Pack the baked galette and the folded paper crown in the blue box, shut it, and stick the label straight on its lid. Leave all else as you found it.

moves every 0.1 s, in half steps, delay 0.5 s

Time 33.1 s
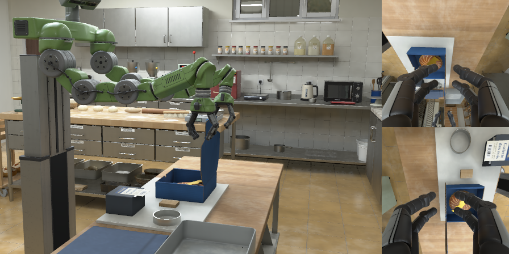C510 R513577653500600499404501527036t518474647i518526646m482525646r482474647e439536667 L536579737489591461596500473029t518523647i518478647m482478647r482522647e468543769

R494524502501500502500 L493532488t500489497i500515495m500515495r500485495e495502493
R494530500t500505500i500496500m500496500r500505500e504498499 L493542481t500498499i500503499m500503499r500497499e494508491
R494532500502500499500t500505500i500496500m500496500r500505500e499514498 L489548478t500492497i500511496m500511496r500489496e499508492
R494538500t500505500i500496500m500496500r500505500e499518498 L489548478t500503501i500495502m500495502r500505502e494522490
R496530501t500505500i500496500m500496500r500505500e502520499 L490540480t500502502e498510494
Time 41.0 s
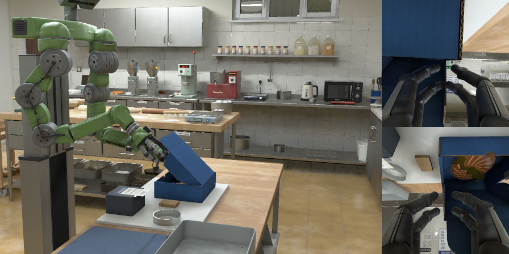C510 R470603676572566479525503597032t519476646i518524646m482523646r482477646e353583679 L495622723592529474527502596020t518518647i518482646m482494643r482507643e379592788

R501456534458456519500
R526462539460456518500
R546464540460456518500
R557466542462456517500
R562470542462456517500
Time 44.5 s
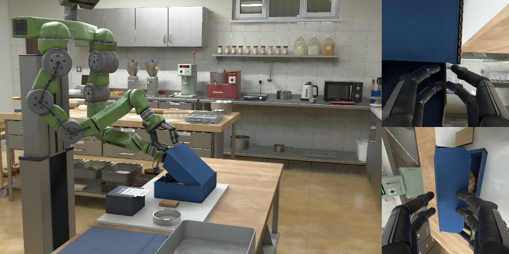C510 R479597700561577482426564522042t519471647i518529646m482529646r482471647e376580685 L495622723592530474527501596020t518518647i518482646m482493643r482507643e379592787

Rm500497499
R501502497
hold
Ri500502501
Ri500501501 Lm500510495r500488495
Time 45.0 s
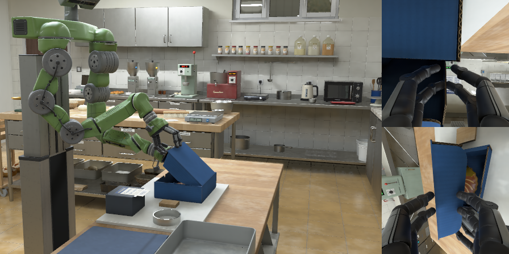C510 R482600699561577482426564522043t519471647i518530646m482532647r482471647e377581685 L495622723592530474526501596020t518518647i518482646m482493643r482507643e379592787

L496498500m500504498r500496498
Ri500500501 Lt500501500m500499500r500501500
L496498500t500502500i500498500m500499500r500501500
L494498500t500503500i500497500m500498500r500501500
Ri500499500 L488496503t500503500i500496500m500498500r500502500
L481494505t500505500i500494500m500492501r500508500
L467490509t500508499i500491500m500485502r500515501
Ri500499500 L455484511i500493500m500485502r500515502
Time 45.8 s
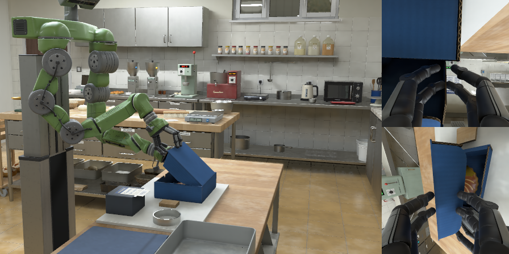C510 R482600699561577482426564522044t519471647i518531647m482529646r482471647e377581685 L495622723592530474527501596020t518518647i518482646m482493643r482508644e379592787

Ri500498500 L445480518501500502500t500504500i500497500m500488502
R499502498 L443474525503500503500
R499508498 L450466537509500507500m500496501r500503501
R497514499499500498500i500498500 L465460546514500514500
R491528499499502498500 L489456554519502521500t500499500
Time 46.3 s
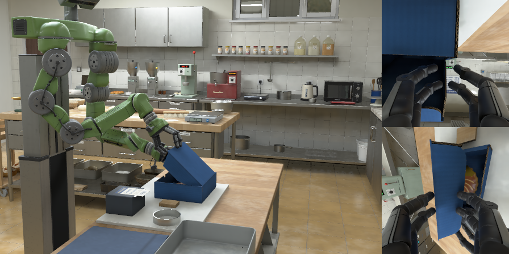C510 R482600699561577482426564522044t519471647i518531647m482529646r482471647e377581685 L491621724592530474527501596033t518525647i518475646m482485644r482516644e376591790

R489538500499502496500i500498500 L511454556522502523500
R487546501496500491500r500501500 L536456548525504525500
R486548501496500484500i500498499 L556458538525504525500
R486550501495500481500 L576462528522506523500
R486548501494500479500 L585468524520506524500
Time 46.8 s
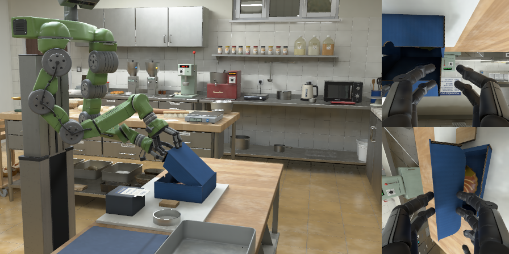C510 R482602699561577482426564522043t519471647i518530647m482529646r482470647e377581685 L478613732590536476527497596041t518529647i518472646m482473646r482527646e367585801

R488544503494500479500m500500501e473506487 L589468523520506524500e630522438
R488540503494500479500t500501500i500498500m500499501e480500488 L589468523520504522500e639512449
R488534503496498484500e474514484 L580470522519504521500e582502474
R488530503i500498500 L566474519516504518500
R488520503502500506500r500502500 L546482514510502515500
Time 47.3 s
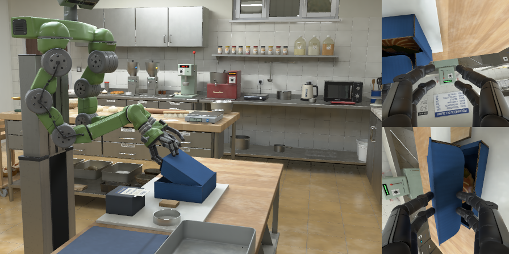C510 R479612700568570479433571521043t519470647i518529646m482529646r482470647e368584682 L488603744580558483532484593040t518528647i518472646m482472646r482528646e371586786

R486516503507500517500m500498500 L529486508506502510500
R488514503507500523500t500502499 L512494504504500505500
R486516503508500527500t500503499i500501500r500503499
R489520504507500523500m500503500r500503499
R491524504505500517500 L496498501
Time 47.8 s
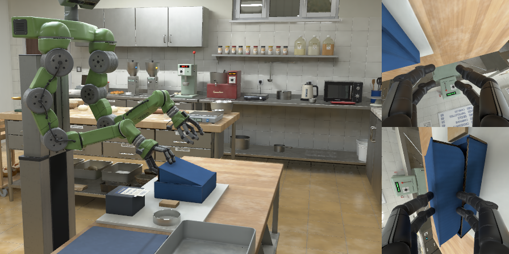C510 R476621701577560476443580517043t519470647i518529646m482530647r482470647e361587678 L509597750567573490540475588040t518528647i518472646m482472646r482528646e401586774

R492526501502500510500
R494526500r500503499
R496524500
R496520501
R498514501r500503500
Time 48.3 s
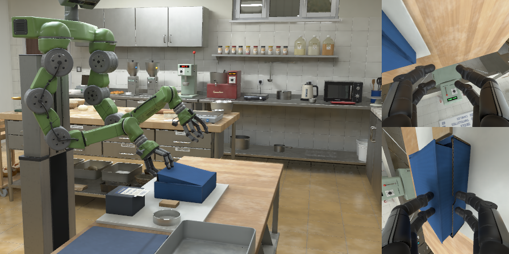C510 R473626702565574480430568522042t519470646i518528646m482528647r482470647e364586680 L513595751564577492542474587040t518528647i518472646m482472646r482528646e408584772

R497510499
R497504499r500502500
Rt499501500r500502500
hold
R499502498
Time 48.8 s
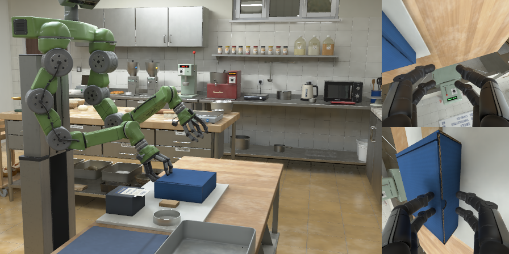C510 R472632702561577481427564523041t519471646i518528646m482529646r482471646e364587680 L513595751564577492542474587040t518528647i518472646m482472646r482528646e408584772

Rt500501500
Rt500501500
Rt501500501r500502501
L500500500
Le511512496
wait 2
Rr500502500 L499500498
R497498499t500496500i500505500m500504500r500497500
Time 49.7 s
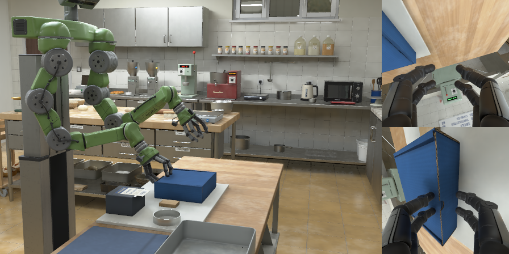C510 R472633702562576481427565523041t518472646i518528646m482529646r482471646e364587680 L513595751564577492542474587040t518528647i518472646m482472646r482528646e408584772

R494492500t500495500
R488478498501500502500t500495499r500496499
R484464493501500504500t500498499m500502500
R481458479502500510500
R483456462505500517500r500499500
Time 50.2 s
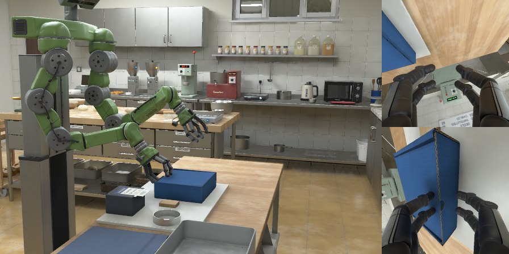C510 R472633702562576481427565523041t519471647i518529646m482529646r482471647e364587680 L513595751564577492542474587040t518528647i518472646m482472646r482528646e408585772

R487462439508500525500
R494470419509500533500
R498476402509500539500
R502480396511500543500
R503484393511500543500
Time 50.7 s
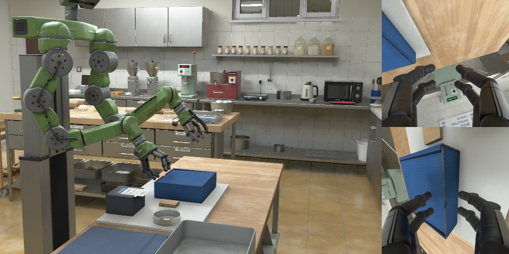C510 R469627701559579482425562523051t519466646i518533646m482533646r482467646e363586679 L514595751564577492542474587040t518528647i518472646m482472646r482528646e408585772

R504484391511500543500
R502482390511500543500
R502482390511500543500
R502482392511498543500
R503484393511498543500
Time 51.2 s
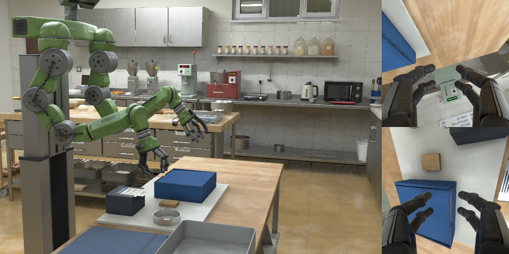C510 R467620677530595491409531527051t519466646i518533646m482533646r482467646e371581681 L514595751564577492542474587040t518528647i518472646m482472646r482528646e409585772

R502484400509500539500e592426440 Le500500500
R499488416509500533500e577426446 L498498501e504504500
R497490437505500524500e560436455 Le508506499
R496494457502500516500e541456469
R497496475502500510500
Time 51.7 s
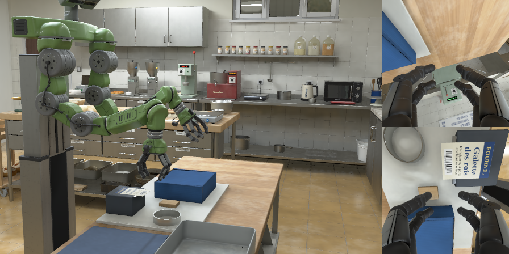C510 R466617650493600502404492527051t519466646i518533646m482533646r482467646e396570672 L514595751564577492542474587040t518528647i518472646m482472646r482528646e408585772

R496496491500500504500
R496498501
hold
hold
hold
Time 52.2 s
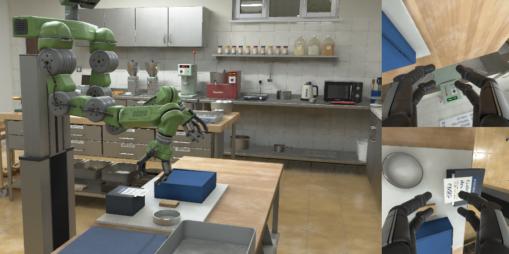C510 R466614633470595509409469526051t519466646i518533646m482533646r482467646e414553659 L514595751564577492542474587040t518528647i518472646m482472646r482528646e409586772

hold
R501500502
hold
hold
hold
R498508501501500504500t500504500i500496500m500495500r500505500
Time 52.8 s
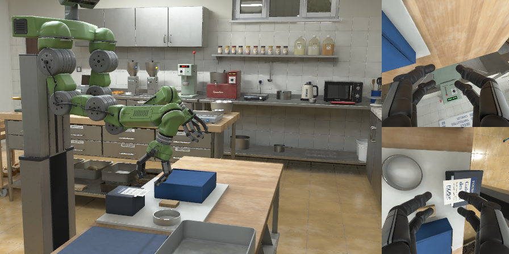C510 R465614631468594509409467526051t519466646i518533646m482533646r482467646e415552658 L513595751564577492542474587040t518528647i518472646m482472646r482528646e409586772

R498522501502500510500
R498538501504500516500t500504500i500496500m500495500
R496550501505500519500t500504500i500496500m500495500r500505500
R489548504505500517500t500504500i500496500m500495500
R481540505503500512500t500504500i500496500m500495500r500505500
R471524507t500504500i500496500m500495500r500504500
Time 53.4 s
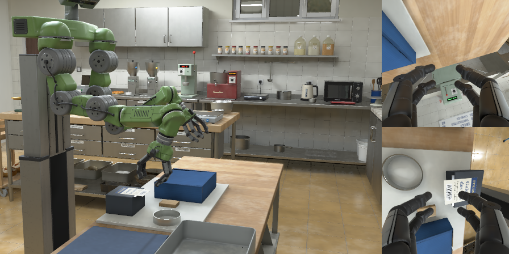C510 R466614632468594509409467526051t519467646i518533646m482533646r482467646e416552658 L514595751564577492542474587040t518528647i518472646m482472646r482528646e409586772

R467508509t500504500i500496500m500495500r500504500
R470498510t500504500i500496500m500495500r500504500
R477496507t500504500i500496500m500495500r500504500
R487496505t500504500i500496500m500495500r500504500
R494496502t500504500i500496500m500495500r500504500
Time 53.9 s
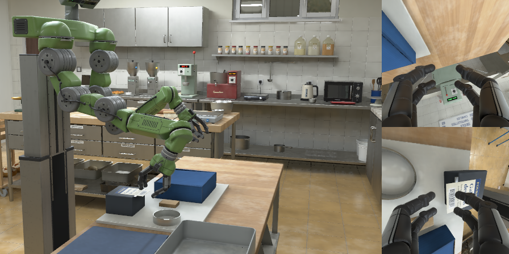C510 R464626632454588513416452524037t519474646i518527646m482524646r482475646e424553655 L514595751564577492542474587040t518528647i518472646m482472646r482528646e409586772

R496494501t500504500i500496500m500495500r500504500
Rt500504500i500496500m500495500r500504500
R494494502t500504500i500496500m500495500r500504500
Rt500504500i500496500m500495500r500504500
Rt500504500i500496500m500495500r500504500
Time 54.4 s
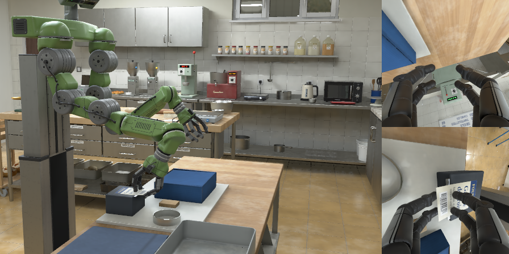C510 R458627634454588513416452524026t519480646i518521646m482518646r482480646e418555657 L513595751564576492542474587040t518528647i518472646m482472646r482528646e409586772

Rt500504500i500496500m500495500r500504500
Rt500504500i500496500m500498500r500504500
Rt500504500i500496500m500500499r500505500
Rt500505500i500495500r500505500
Rt499500500i500501500m500499499r500505500
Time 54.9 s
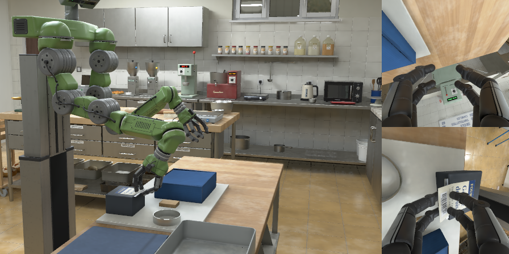C510 R457626634454588513416452524014t519486646i518516646m482511647r482485646e417555657 L514595751564577492542474587040t518528647i518472646m482472646r482528646e409586772

Rt500501499i500497499m500495498r500502499
Rt500505497i500492496m500489496r500507496
Rt500509496i500486494m500484493r500513493
Rt500509496i500486494m500483493r500514493
hold
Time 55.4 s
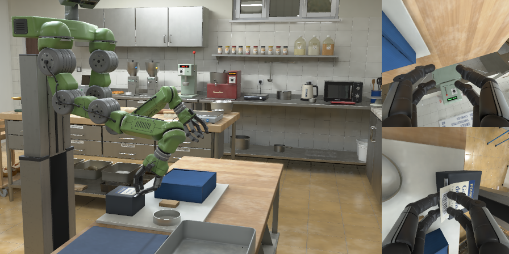C510 R458626634454588513416452524004t519491647i518511647m482510647r482491647e418555657 L514595751564577492542474587040t518528647i518472646m482472646r482528646e409586772

Rm500484493
hold
Lt500497500i500502500m500503500r500498500
R498498501499500498500 L499500498499502503500t500491500i500508500m500508500r500492500
R498494501499500496500t500506497 L500502496500502504500t500488500i500511500m500512500r500488500
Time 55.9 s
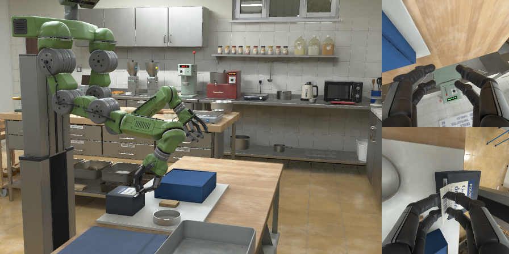C510 R457626634454588513416452524000t518494645i518508646m482509646r482494646e417555657 L513595751564576492542474587040t518528647i518472646m482472646r482528646e409586772

R496488501497500493500 L501502491499502509500t500495500i500511500m500510500
R493478503497500488500 L500504489498502512500t500495500i500504500m500505500r500495500
R488466503496500484500 L499506487495504515500t500498500
R483456505495500483500 L499506486494506517500t500493498i500506498m500507498r500493498
R479450506495500481500 L500506483495506519500t500499500i500502500m500501500r500498500
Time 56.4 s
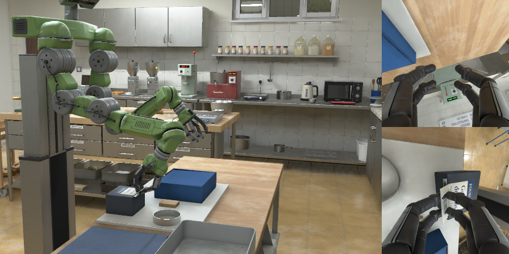C510 R457626634453587513416451524000t518494645i518508646m482508646r482495645e417554657 L513595751564577492542474587037t518526647i518473646m482474646r482527646e409586772

R475446508494500479500 L502508484495506519500t500497499i500504499m500505499r500496499
R475440508492502475500 L502506482495506519500t500502501i500499501m500498501r500502501
R478436511493504471500 L500506483495506519500
R491438521490514470500 L500508483495504519500
R504448533490526470500e451518528 L502508484495504519500e522486496
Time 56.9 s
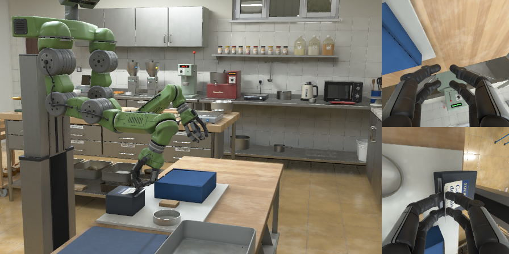C510 R455620634463592510411461525000t518495645i518506645m482507646r482495645e408555661 L514597747554583488547482586015t518515646i518484646m482485646r482515646e415584771

R522466549489542472500 L502510484495506519500e536482494
R537484565492558473500 L504508483495506519500
R548496578496570474500i500490495m500485493r500510496 L504508483494506517500
R554504582500576472500 L502508484494506517500
R555508586504576473500 L500508483494506517500
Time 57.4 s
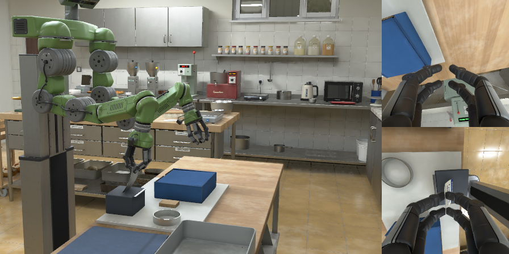C510 R451605637486599504406486531000t518495645i518506645m482507646r482495645e391555669 L514599742538591482553494584013t518514647i518485646m482486647r482514646e423579769

R554508586506576472500 L502506482492506518500
R551508581510576470500 L502508482492506518500
R549508575513576469500 L502508482494506517500
R542508567517576467500 L500508483495506519500
R535506557521574466500 L502508482492506518500
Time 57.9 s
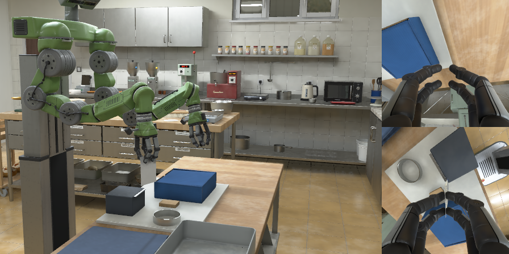C510 R462601654511599496434510575000t518495645i518507645m482506646r482495645e384560676 L514602738522595476557507582013t518515647i518485646m482485647r482515647e432574768

R527504545523572465500 L502508482492506518500
R520506535525570464500 L500508483494506517500
R517504532528570463500 L500508483494506517500
R516504530533568463500 L501508480492504518500
R516504530537564462500 L501510480492504518500
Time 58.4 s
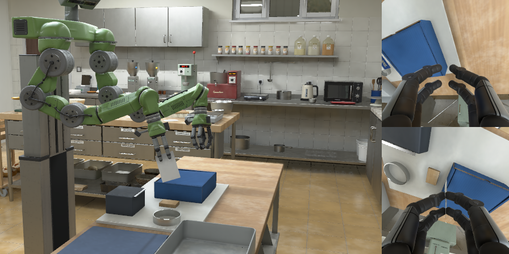C510 R476603673531594490499511599000t518495645i518507645m482506646r482495645e382563681 L515605733504595471559521578013t518515647i518485646m482485647r482515647e440569766

R516504530538562461500 L502508482491506516500
R517504532540562460500 L502508482491506516500
R519504531542560460500 L500508485493504516500
R516504530546556458500 L500508485495504515500
R516504530547552460500t500505498m500485492r500511495 L499506487494504513500
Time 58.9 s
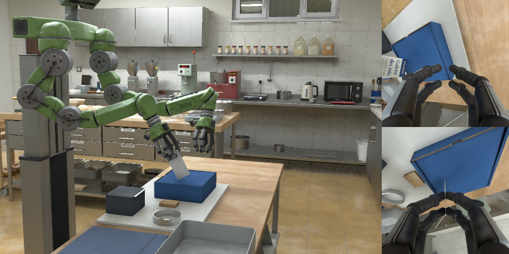C510 R484604683551584484557481580000t518495645i518507645m482506646r482495645e376566682 L515607728487593465558536573013t518515647i518485646m482485647r482515647e448562765

R515504526545546463500 L500502489495502509500
R513504523539538467500 L498502494498502505500
R507502517529526476500
R503500512519516484500
R500498506512508491500
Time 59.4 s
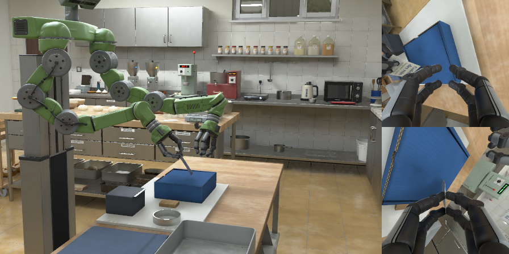C510 R489605690569570479573437527000t518495645i518507645m482506646r482495645e372571683 L515610724471587460555549568013t518515647i518485646m482485647r482515647e457555763

hold
hold
hold
hold
hold
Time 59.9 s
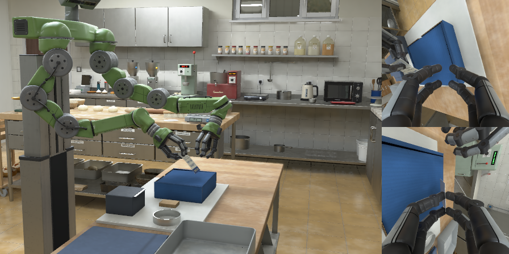C510 R493606696578558476556418485000t518494645i518506645m482506646r482495645e372574683 L516611722466585459554553566013t518515647i518485646m482485647r482515647e461552762

R497498497
hold
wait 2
R497506499 L496500495
R497514499m500484491 L495502487
R497524499 L495504476
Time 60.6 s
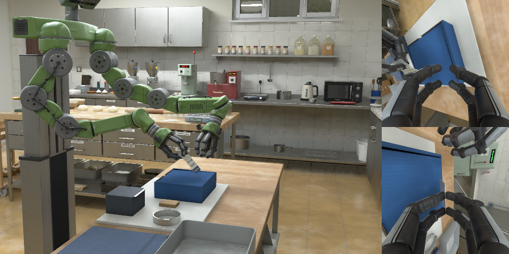C510 R493606696578557476555418483000t518494645i518506645m482506646r482495645e372575683 L516611722466585459554553566013t518515647i518485646m482485647r482515647e461552762

R498532501 L495504470
R494536500e500520500 L492506464497498499500e503496490
R490534502498498501500 L492506464
R488528503 L492508462
R486526503500500500500 L493508460
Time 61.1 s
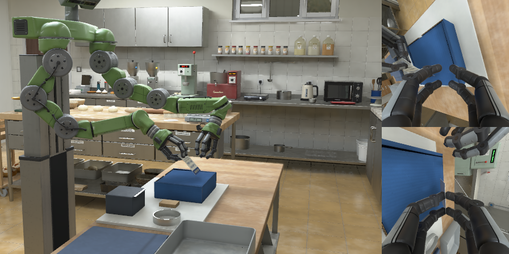C510 R493608696578557476555418483000t518495645i518506645m482506646r482495645e372575683 L515611720466585459554553566013t518515647i518485646m482485647r482515647e461552762

R484528504 L488514458
R484526504 L484514455
R486524503501500502500 L482520454
R488522503 L479522452
R490516502501500502500 L478524455
